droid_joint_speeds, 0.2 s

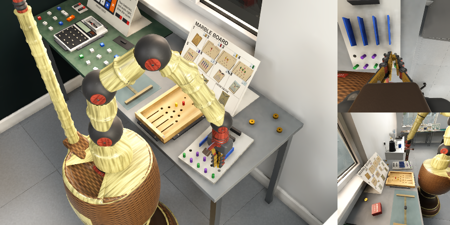R joints 43 4 39 110 0 26 -46, 346 -292 69, 1 -1 -100, 5 -100 1, 9. Torso joints 159. Camera -386 -840 1499, 42 48 -77, 71 -70 -5

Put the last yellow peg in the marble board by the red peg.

[-0.43, -0.21, -0.02, 0.18, -0.03, 0.03, 0.54, 1.00, 0.000]
